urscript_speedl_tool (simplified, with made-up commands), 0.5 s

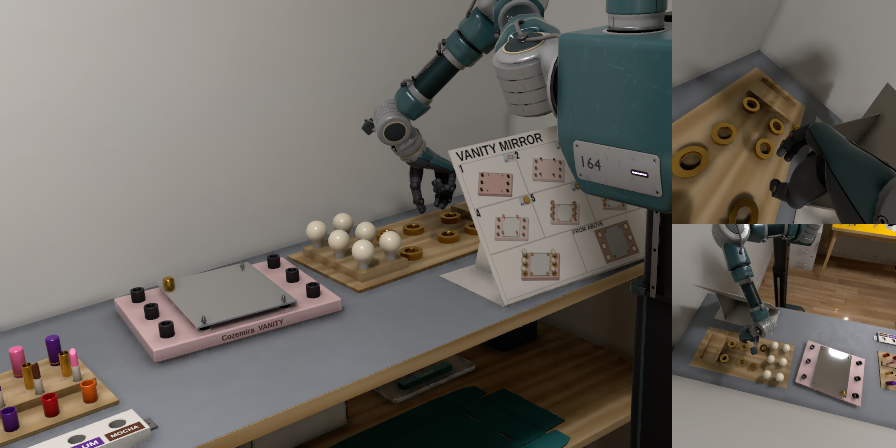R 160 570 1755, -1 100 0, 83 1 56, 32, tips 15 23 124, 24 70 125, 7 71 125, -9 40 66, -22 39 60. Base. Camera 677, -2 32 95, 100 7 0

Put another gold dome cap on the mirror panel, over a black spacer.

speedl(in_tool([-0.054, 0.250, 0.025, 0.00, 0.00, 0.95]), a=5)
rq_move(167)
set_thumb([0.000, 0.000, 0.000])
set_index([0.000, 0.000, 0.000])
set_middle([0.000, 0.000, 0.000])
set_ring([0.000, 0.000, 0.000])
set_little([0.000, 0.000, 0.000])
set_base([0.000, 0.000, 0.000])
